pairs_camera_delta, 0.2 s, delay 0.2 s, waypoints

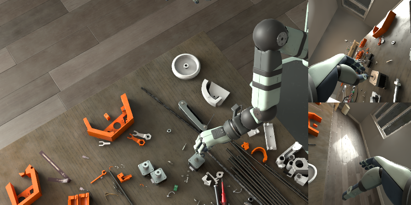R 93 -346 1713, 5 43 90, -98 -17 13, 81, tips 13 -10 103, 18 89 104, 3 90 105, -11 90 102. L 155 150 1648, -28 65 71, 93 1 36, 8, tips 13 -28 104, 18 -49 105, 3 -49 105, -10 -43 102. Camera 1652, -5 -43 -90

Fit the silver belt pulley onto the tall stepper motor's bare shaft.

R: position x=+0 y=-1 z=+0 rotation rx=-0.1 ry=-0.1 rz=+0.0 | L: position x=-8 y=+8 z=+3 rotation rx=+0.7 ry=+0.2 rz=-0.5 grip=-8 thumb thumb_x=+0 thumb_y=-5 thumb_z=-2 index index_x=+0 index_y=+3 index_z=-1 middle middle_x=+0 middle_y=+2 middle_z=-1 ring ring_x=+0 ring_y=-1 ring_z=+0
